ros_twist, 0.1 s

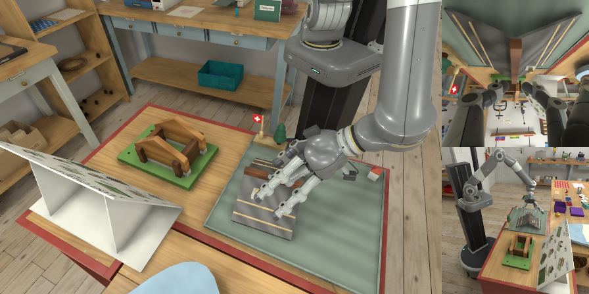R 509 319 131, 45 -54 -71, 80 60 5, 25, tips 0 -25 176, 30 124 157, 0 23 178, -30 122 159. Camera 817 610 633, -32 -62 -71, -86 51 -5

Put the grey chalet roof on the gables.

twist: {linear: {x: 0.001, y: 0.001, z: -0.091}, angular: {x: 0.06, y: -0.06, z: 0.00}}
gripper: {position: 0.025}
thumb: {thumb_x: 0.000, thumb_y: 0.000, thumb_z: 0.000}
index: {index_x: 0.000, index_y: 0.000, index_z: 0.000}
middle: {middle_x: 0.000, middle_y: 0.000, middle_z: 0.000}
ring: {ring_x: 0.000, ring_y: 0.000, ring_z: 0.000}
